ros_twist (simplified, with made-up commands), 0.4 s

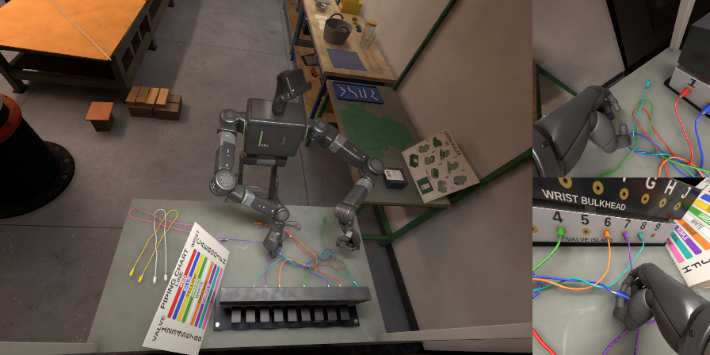R 540 51 877, 21 30 -93, 82 -57 0, 1, tips 18 34 106, 19 56 108, 7 45 62, -10 43 56, -22 42 51. L 540 362 963, 29 -19 -94, -24 -96 12, 14, tips 17 -27 106, 17 -68 108, 6 -43 74, -10 -40 66, -22 -39 60. Base. Camera 907 -196 2057, -56 14 -81, 3 99 15

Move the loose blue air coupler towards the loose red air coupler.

right_twist: {linear: {x: -0.081, y: 0.037, z: -0.032}, angular: {x: -0.01, y: 0.00, z: -0.41}}
right_gripper: {position: 0.000}
right_thumb: {thumb_x: 0.000, thumb_y: 0.000, thumb_z: 0.000}
right_index: {index_x: 0.000, index_y: 0.000, index_z: 0.000}
right_middle: {middle_x: 0.000, middle_y: 0.000, middle_z: 0.000}
right_ring: {ring_x: 0.000, ring_y: 0.000, ring_z: 0.000}
right_little: {little_x: 0.000, little_y: 0.000, little_z: 0.000}
left_twist: {linear: {x: 0.000, y: 0.001, z: 0.000}, angular: {x: 0.00, y: 0.00, z: 0.00}}
left_gripper: {position: 0.014}
left_thumb: {thumb_x: 0.000, thumb_y: 0.000, thumb_z: 0.000}
left_index: {index_x: 0.000, index_y: 0.000, index_z: 0.000}
left_middle: {middle_x: 0.000, middle_y: 0.000, middle_z: 0.000}
left_ring: {ring_x: 0.000, ring_y: 0.000, ring_z: 0.000}
left_little: {little_x: 0.000, little_y: 0.000, little_z: 0.000}
cmd_vel: {linear: {x: 0.000, y: 0.000}, angular: {z: 0.000}}
